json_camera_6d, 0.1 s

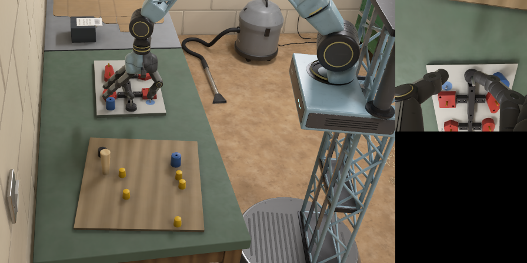R -207 -137 1890, -8 80 60, -99 0 -14, 44, tips 0 -35 176, 30 125 157, 0 33 178, -30 125 157. Base. Camera 2031, 9 -79 -61
{"arm": {"position": [-0.207, -0.137, 1.890], "rotation": [0.111, 0.604, -0.789, -0.990, 0.002, -0.138], "gripper": 0.044, "thumb": [0.000, -0.035, 0.176], "index": [0.030, 0.125, 0.157], "middle": [0.000, 0.033, 0.178], "ring": [-0.030, 0.125, 0.157]}, "base": [0.000, 0.000, 0.000]}

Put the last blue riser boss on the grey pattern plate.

{"arm": {"position": [-0.176, -0.100, 1.846], "rotation": [0.104, 0.602, -0.791, -0.992, 0.003, -0.128], "gripper": 0.044, "thumb": [0.000, -0.035, 0.176], "index": [0.030, 0.124, 0.157], "middle": [0.000, 0.033, 0.178], "ring": [-0.030, 0.125, 0.157]}, "base": [0.000, 0.000, 0.000]}
